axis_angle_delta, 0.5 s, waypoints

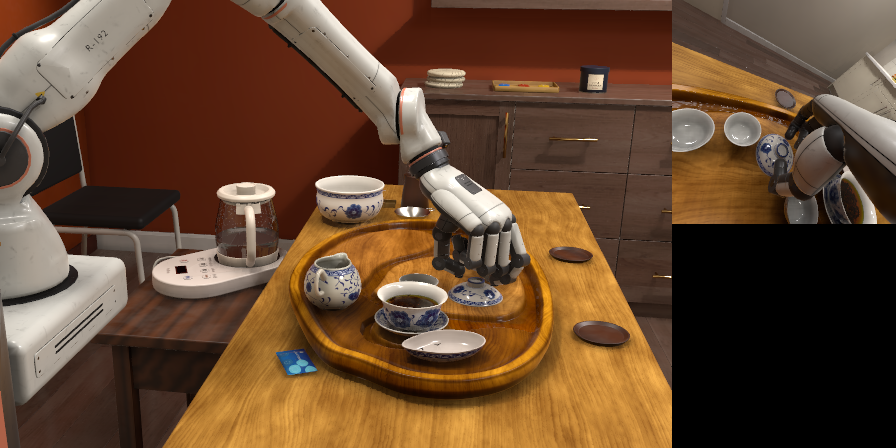R 369 -613 51, 1 0 -100, -44 -90 0, 24, tips 23 35 154, 24 99 157, 9 62 106, -14 57 94, -30 56 85. Camera -830 -568 517, 94 14 -30, 15 -99 1

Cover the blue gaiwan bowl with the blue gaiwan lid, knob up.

position: 0.0 0.0 -1.2; rotation: -0.43 -0.57 -0.70 0.1; gripper: 2.4; thumb: 0.0 0.0 0.0; middle: 0.0 0.0 -0.1; ring: 0.0 0.0 -0.1; little: 0.0 0.0 0.0
